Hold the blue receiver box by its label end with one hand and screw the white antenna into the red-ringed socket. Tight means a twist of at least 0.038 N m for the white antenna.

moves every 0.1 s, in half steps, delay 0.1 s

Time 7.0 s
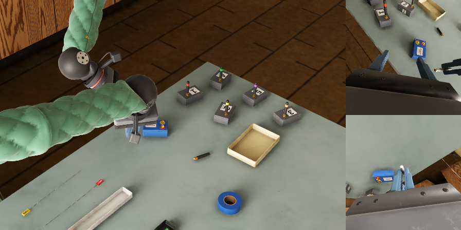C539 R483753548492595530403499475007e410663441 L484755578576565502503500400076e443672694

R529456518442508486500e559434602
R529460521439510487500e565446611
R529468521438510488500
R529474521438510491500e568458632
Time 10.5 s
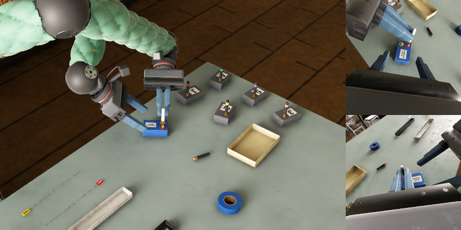C539 R504750562502548412400500498007e443649525 L492757565577564502502500400068e447674679

L503506500
L503508500
L503508500499500502497
L502508501
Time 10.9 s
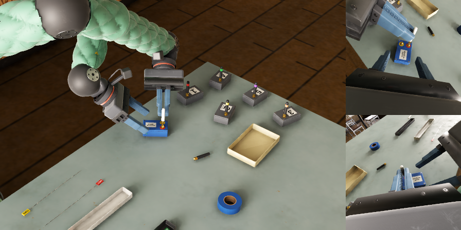C539 R504750562502548412400500498007e443649525 L493759564577564502502500400065e448676680

L502506501
L502508501
L501508498e504512495
L501508498e504510495
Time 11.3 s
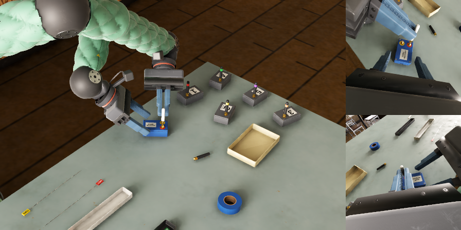C539 R504750562502548412400500498007e443649525 L493762565576565502502500400065e448677679

L501506498501502498497
L502508501
L500506500500500500500
L500502500
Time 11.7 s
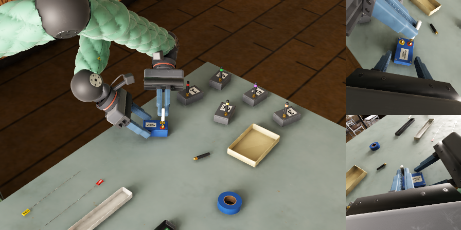C539 R504750562502548412400500498007e443649525 L494764565577564501501500400062e449678679

L498500499
hold
L497498500
hold
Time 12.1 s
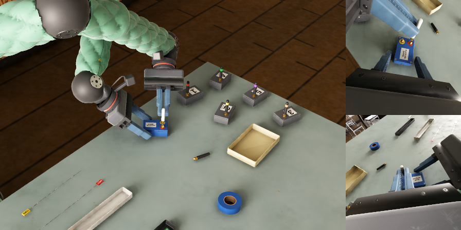C539 R504750562502548412400500498007e443649525 L494765565576565501502500400062e449679679

hold
L497496500498500499460
L497496500498500499460
L500498500500500500460
L500498500500500500460
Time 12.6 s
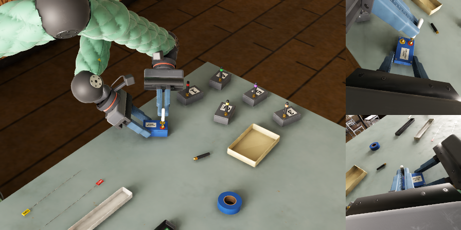C539 R504750562502548412400500498007e443649525 L494764565577564501502500400044e449679679

L497498500500500500490
L497498500500500500490
L498498499500500500490
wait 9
R497500497
R497502497
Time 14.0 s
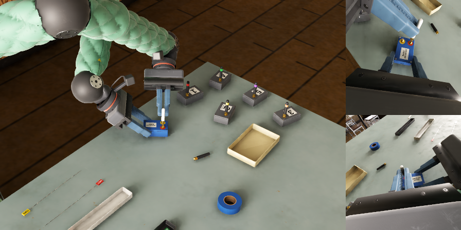C539 R504750562502548412400500498007e443649525 L494764565577564501502500400044e449679679

R497504497
R498504499
R498504499
R498504499
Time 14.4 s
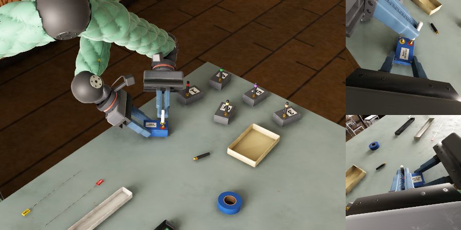C539 R504751562502548412400500498007e444650525 L494764565577564501502500400044e449679679

R497502500
R497502500
hold
hold
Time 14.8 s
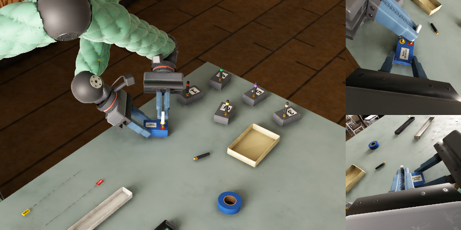C539 R504753562502548412400500498007e444651525 L494764564577564501502500400044e449679679

R497498500 L499498502
hold
hold
R498498499500500500513
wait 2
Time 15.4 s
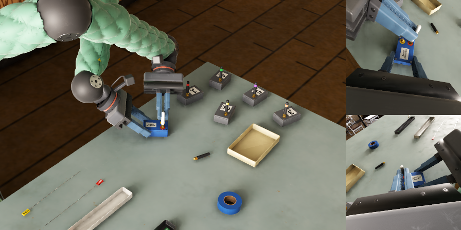C539 R504753562502548412400500498021e444651525 L494764565577564501502500400044e449679679

hold
R499496502506500499500
R499494502513498500500
R497494500526498500504
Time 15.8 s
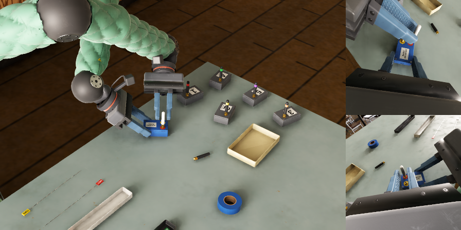C539 R504753562502552415400500497020e443650523 L494764565577564501502500400044e449679679

R496492499541496500500e492502427
R497492497554494503500e485506398
R500492497566492504500e479520367
R500494497572488507500e474538353
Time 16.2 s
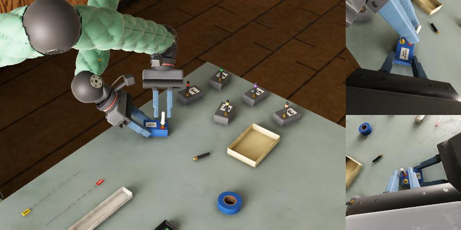C539 R503752562504580440400499493024e439649500 L494764565577564501502500400044e449679679

R500494497573484508500 L498498499
R498496499568482508494
R498498499558480508500
R499498502545482508500
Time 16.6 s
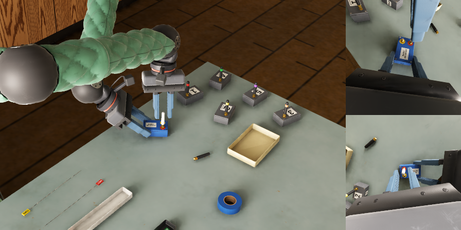C539 R504751561503599485402500479018e432660471 L494764564577564501502500400044e449679679

R499498502531486507500 L499498504
R499498502517490504500 L499498504
hold
hold
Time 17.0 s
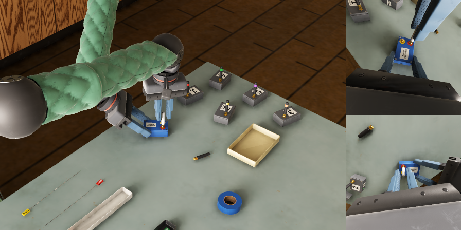C539 R504751561500600500404500472018e429666463 L494764564577564501502500400044e449679680

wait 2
L499498502
hold
R499496504
hold
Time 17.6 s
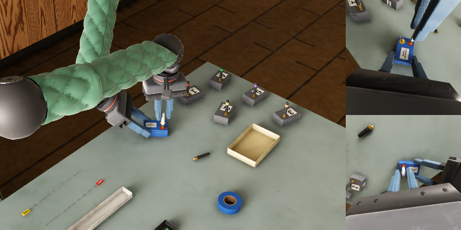C539 R504751561500600500404500472018e430666463 L494764564577564501502500400044e449679679

hold
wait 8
R497496500
R496496499500500500482
Re507504508
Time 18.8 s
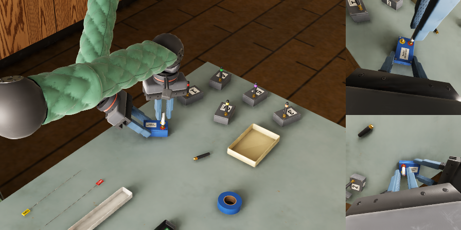C539 R504751561500600500404500472018e429666463 L494764564577564501502500400044e449679679

hold
R497498503
R497498503500508500500
R499498502500544500500
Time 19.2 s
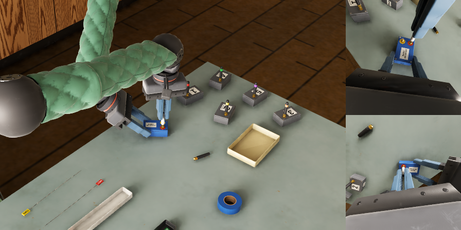C539 R504751561500600500403500474007e429665463 L494764564577564501502500400044e449679679

R499498502500584500500e507492516
R499498502500604500500
R497498503500608500500e504480521
R499498502500608500500 L499498502500500500500
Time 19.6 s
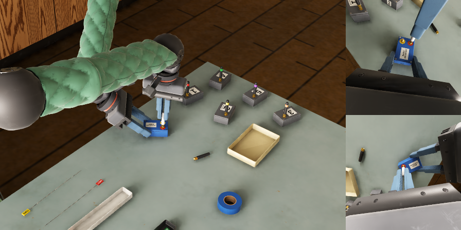C539 R504751561500600500410499543007e429660465 L494764565577564501502500400044e449679680

R499498502498608499500e504478524
R499498502498608499500
R499498502500608500500e504476527
R497496500500606500500
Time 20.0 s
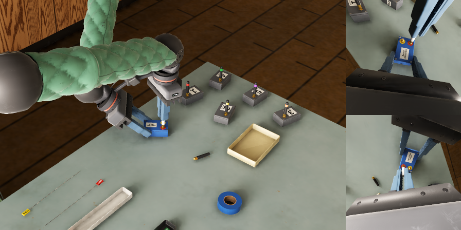C539 R504751561500600501468499595007e427653469 L495764564577564501502500400044e449679680

R497496500498608499500
R499496502497606500500e506474533
R500496500499606502500
R498496499498610499500e504468539
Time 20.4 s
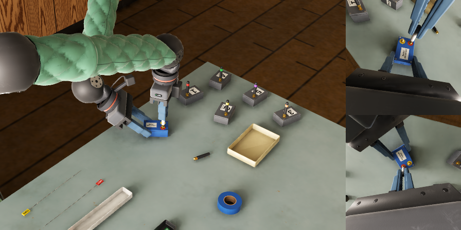C539 R504751561500600501546500589007e426645474 L495764564577564501501500400044e449679679

R498496499498608499500
R497496500499610502500e504468547
R500496500499608502500
R498496499497608500500
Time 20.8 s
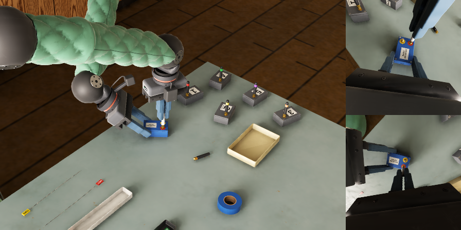C539 R504751561500600501596500528007e424636482 L494764564577564501501500400044e449679679

R498496499497600500511
R497496500498564499500
R497496500498524499500
hold
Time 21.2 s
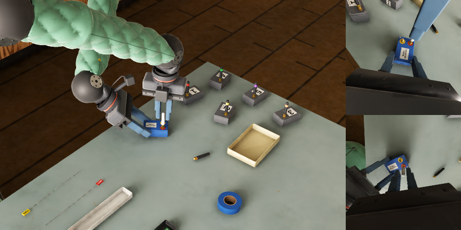C539 R504751561500600501598500480018e422630487 L494764565577564501502500400044e449679679

L497498500
R499498502
hold
hold
R497498503500454500500e527574447
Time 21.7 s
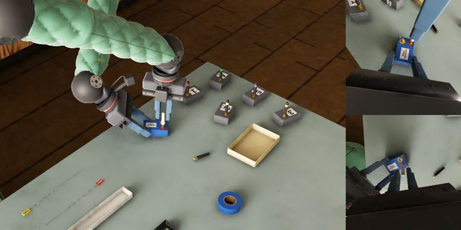C539 R504751561500600500598500480018e422630488 L494764564577564501502500400044e449679679

R496498505500408500500e541640395
R499500494500392500500e539652398
R501496496500392500500
R499496502500390500500 L497498503
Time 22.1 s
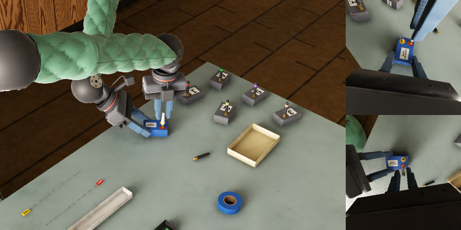C539 R504752561500600500591500542018e428654469 L495764564577564501502500400044e449679679

R497494507500388500500
R496496502500390500500
R497498500501392498500e512540492 L500498500
R499498502501390498500
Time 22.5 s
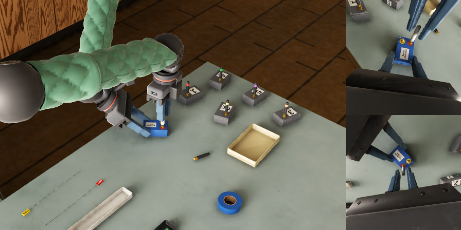C539 R504751561500600500531500595018e429661465 L494764565577564501502500400044e449679680

R499498502500390500500
R499496502500392500500e514538496
R497498503500392500500
R496496502500390500500e511530499
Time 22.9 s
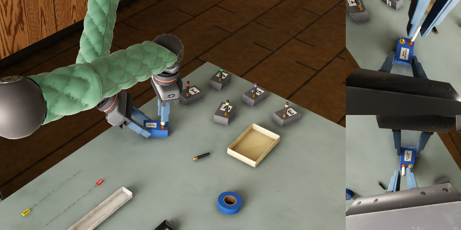C539 R504751561500600500451499587018e430667462 L494764564577564501502500400044e449679679

R497498500500390500500
R499496502501388498500
R499498502500390500500e512530502
R499498502500392500500
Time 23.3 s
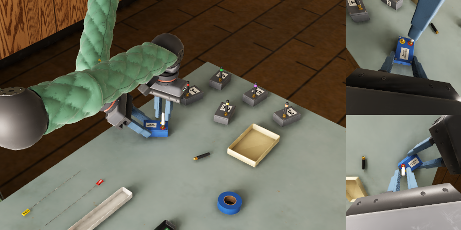C539 R504751561500600501403500524018e430672460 L494764564577564501502500400044e449679679

R497496503500390500500
R496498502500388500500e510528503
R499496502500390500500
R499496502500388500500e511524506
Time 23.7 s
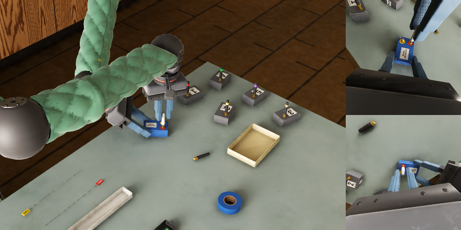C539 R504751561500600500417500445018e431677459 L494764564577564501502500400044e449679679

R499498502500392500500
R497498503500390500500
R499496502500392500500e509522505
R497496500500392500500
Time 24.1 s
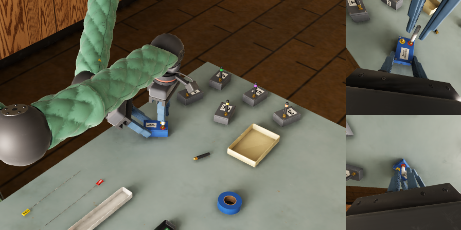C539 R504751561499600500484500401018e431680459 L494764564577564501502500400044e449679679

R497496500500400500500
R497498503500434500500e509516508
hold
R499496502
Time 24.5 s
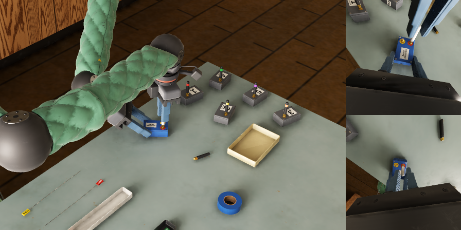C539 R504751561499600500541500409018e432682458 L494764564577564501502500400044e449679679

hold
R497496500500500500482
hold
hold
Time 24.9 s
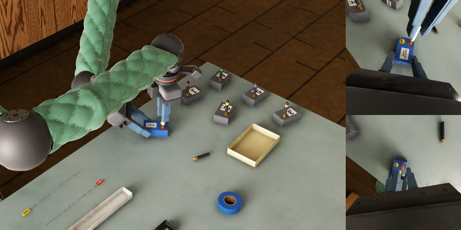C539 R504751561499600500541500409016e432682458 L494764564577564501502500400044e449679679

R499498502 L497498503
R499498502498508499500
R499498502498546499500
R499498502500586500500e507498511
